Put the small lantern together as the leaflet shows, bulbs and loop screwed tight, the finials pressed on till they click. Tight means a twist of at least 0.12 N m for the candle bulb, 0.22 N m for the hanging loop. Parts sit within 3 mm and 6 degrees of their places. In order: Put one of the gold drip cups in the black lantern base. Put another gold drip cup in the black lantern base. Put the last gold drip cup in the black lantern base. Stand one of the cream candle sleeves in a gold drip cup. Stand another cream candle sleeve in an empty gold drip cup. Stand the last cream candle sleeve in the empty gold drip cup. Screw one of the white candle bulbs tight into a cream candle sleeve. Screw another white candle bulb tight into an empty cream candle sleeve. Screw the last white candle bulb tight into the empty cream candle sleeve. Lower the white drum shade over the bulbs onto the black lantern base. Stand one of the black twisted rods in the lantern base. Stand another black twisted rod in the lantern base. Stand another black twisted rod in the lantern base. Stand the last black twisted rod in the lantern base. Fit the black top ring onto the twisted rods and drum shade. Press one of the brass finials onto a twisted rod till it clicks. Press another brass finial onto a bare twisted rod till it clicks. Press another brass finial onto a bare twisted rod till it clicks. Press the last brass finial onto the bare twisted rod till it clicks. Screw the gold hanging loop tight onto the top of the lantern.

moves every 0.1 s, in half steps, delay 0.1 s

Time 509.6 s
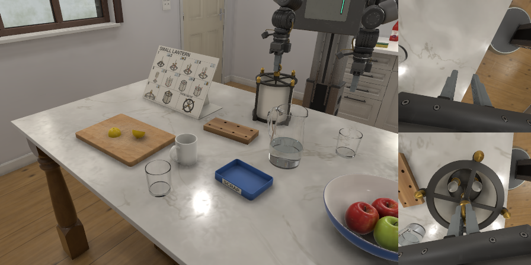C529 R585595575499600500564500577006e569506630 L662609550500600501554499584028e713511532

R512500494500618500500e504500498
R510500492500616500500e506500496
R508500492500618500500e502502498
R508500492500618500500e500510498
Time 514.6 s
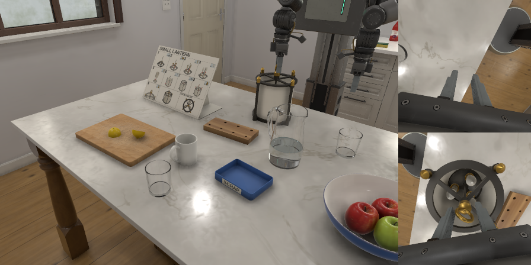C529 R586595575501600500497500400035e574495630 L663609550500600501554499584028e713511532

R500498498
hold
R500500498500508500500
R500500498500546500500
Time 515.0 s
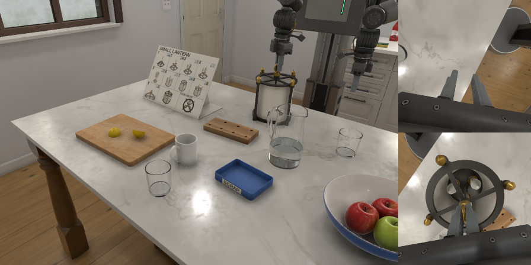C529 R586595575500600500527500404006e576493629 L663609550500600501554499584028e713511532

R500500498500590500500
R500500498500616500500
R500500500500620500500
R500500502500620500500
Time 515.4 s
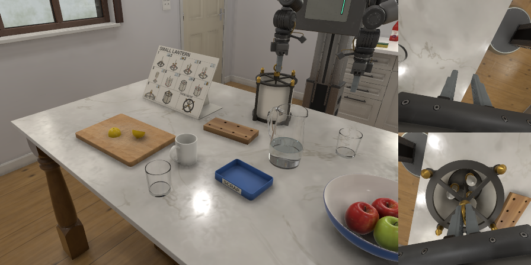C529 R586595575500600500479500402006e573497630 L663609550500600501554499584028e713511532

R500500502500622500500
R500500504500622500500
R502500504500622500500
R502500506500620500500
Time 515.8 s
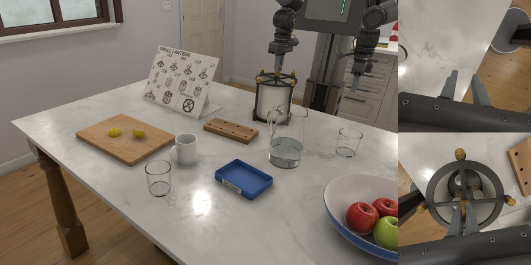C529 R586596574500600499414500449006e570503630 L663609549500600501554499584028e713511532

R504500506500622500500e494518500
R506500506500620498500e498504500
R508500506500620498500e500500500
R508500506500618500500e502502498
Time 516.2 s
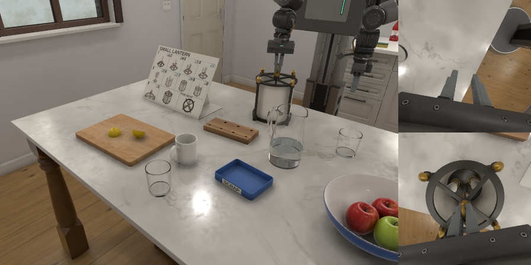C529 R585596574499600499404500529006e568506630 L663609549500600501554499584028e713511532

R510500506500618500500e502502498
R510500506500620500500e502500498
R512500504500620500500e504498498
R514500502500620500500e502506498
